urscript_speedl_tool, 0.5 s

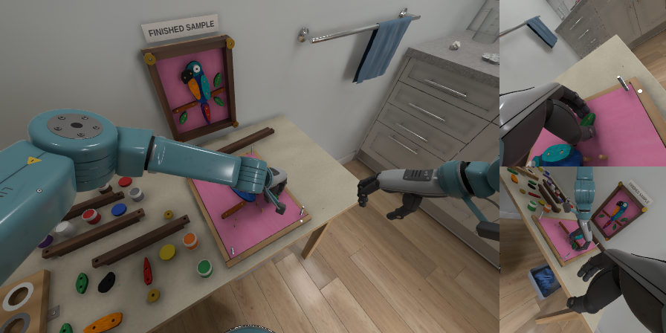R 290 409 238, 0 100 0, -77 0 64, 44, tips 15 17 125, 23 75 125, 6 76 126. L 71 524 346, -1 100 2, -58 1 -81, 25, tips 15 -27 124, 24 -67 125, 7 -68 125. Base. Head 0 49. Camera 554, 0 75 66, 100 0 0

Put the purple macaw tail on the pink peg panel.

speedl(in_tool([0.000, 0.000, 0.000, 0.00, 0.00, 0.00]), a=5) # right
rq_move(139) # right
set_thumb([0.000, 0.000, 0.000]) # right
set_index([0.000, 0.000, 0.000]) # right
set_middle([0.000, 0.000, 0.000]) # right
speedl(in_tool([-0.022, 0.019, -0.108, 0.00, 0.00, -0.09]), a=5) # left
rq_move(179) # left
set_thumb([0.000, 0.000, 0.000]) # left
set_index([0.000, -0.002, 0.000]) # left
set_middle([0.000, -0.002, 0.000]) # left
set_base([0.000, 0.000, 0.000])
set_head([0.00, 0.00])
